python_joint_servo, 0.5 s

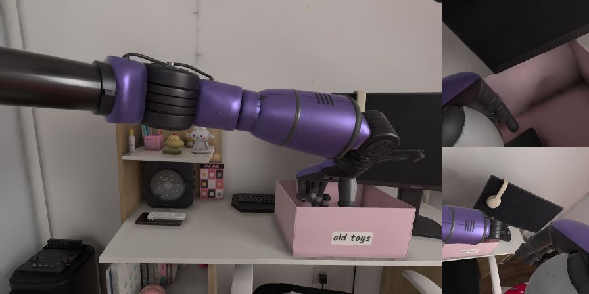R joints 129 21 -78 106 -90 101 -95, 607 -22 1309, 0 0 -100, 100 0 0, 168, tips 26 -19 216, 37 182 218, 7 183 219, -22 184 213, -49 181 180. L joints 92 5 -100 47 57 -87 102, 1030 193 807, 1 1 -100, -57 -82 -1, 45, tips 26 -32 218, 26 -130 219, 11 -76 129, -17 -71 114, -38 -70 101. Torso joints 382. Camera 325 -32 1164, 69 70 -18, 72 -70 1
right.servo_j([2.258, 0.358, -1.359, 1.853, -1.566, 1.770, -1.652])
right.gripper.move(0.168)
right.move_thumb(0.026, -0.019, 0.216)
right.move_index(0.037, 0.182, 0.218)
right.move_middle(0.007, 0.183, 0.219)
right.move_ring(-0.022, 0.184, 0.213)
right.move_little(-0.049, 0.181, 0.180)
left.servo_j([1.607, 0.084, -1.744, 0.821, 0.995, -1.510, 1.778])
left.gripper.move(0.045)
left.move_thumb(0.026, -0.032, 0.218)
left.move_index(0.026, -0.130, 0.219)
left.move_middle(0.011, -0.076, 0.129)
left.move_ring(-0.017, -0.071, 0.114)
left.move_little(-0.038, -0.070, 0.101)
torso.move(0.382)

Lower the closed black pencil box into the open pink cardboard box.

right.servo_j([2.257, 0.357, -1.360, 1.854, -1.568, 1.770, -1.651])
right.move_thumb(0.026, -0.018, 0.216)
left.servo_j([1.725, 0.116, -1.700, 0.877, 1.047, -1.616, 1.721])
left.gripper.move(0.043)
left.move_thumb(0.026, -0.034, 0.218)
left.move_index(0.026, -0.129, 0.219)
left.move_middle(0.011, -0.076, 0.130)
left.move_ring(-0.017, -0.071, 0.115)
left.move_little(-0.037, -0.068, 0.104)
torso.move(0.383)
